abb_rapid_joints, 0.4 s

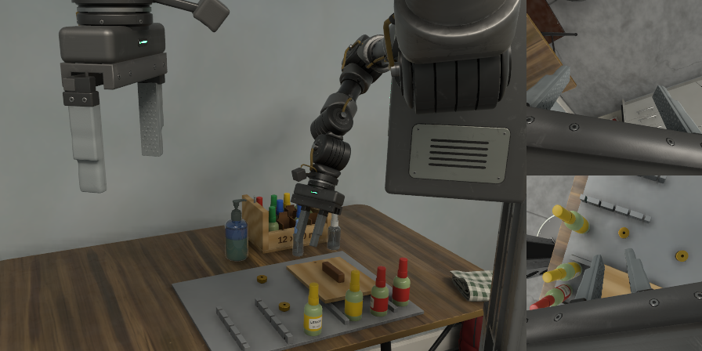R joints 65 69 -120 130 -20 -25 -126, 303 -281 919, 18 43 -88, 93 -38 0, 29. L joints -7 136 11 125 -60 36 142, 368 445 1300, 0 0 -100, 0 100 0, 110. Torso joints 891. Base. Camera 127 914 1441, 22 -93 -29, -97 -23 0
T_ROB_R: MoveAbsJ [64.8,69.3,-119.6,129.7,-19.8,-25.3,-125.7], vmax, fine, tool0;
T_ROB_R: g_MoveTo 28.6;
T_ROB_L: MoveAbsJ [-7.3,135.8,10.8,124.8,-60.3,35.9,142.2], vmax, fine, tool0;
T_ROB_L: g_MoveTo 110.0;
Set_torso [891.4];
Set_base [0.0,0.0,0.0];

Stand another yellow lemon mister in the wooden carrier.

T_ROB_R: MoveAbsJ [68.5,61.5,-121.6,128.2,-25.7,-19.8,-133.1], vmax, fine, tool0;
T_ROB_L: MoveAbsJ [-7.4,135.7,10.8,124.8,-60.3,35.8,142.3], vmax, fine, tool0;
Set_torso [892.4];
Set_base [0.1,0.0,0.0];
